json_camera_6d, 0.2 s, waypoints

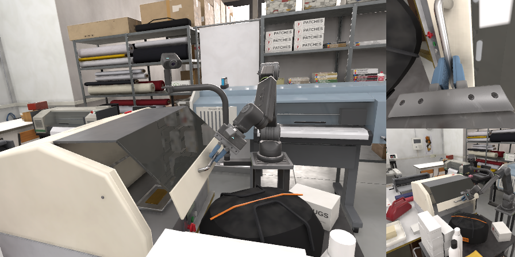R 73 93 773, -63 77 12, -76 -64 8, 12. Camera 461, -6 -97 -25
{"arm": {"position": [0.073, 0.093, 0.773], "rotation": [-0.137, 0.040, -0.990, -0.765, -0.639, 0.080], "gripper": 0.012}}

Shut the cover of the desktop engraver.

{"arm": {"position": [0.054, 0.147, 0.792], "rotation": [-0.164, 0.030, -0.986, -0.809, -0.576, 0.117], "gripper": 0.008}}
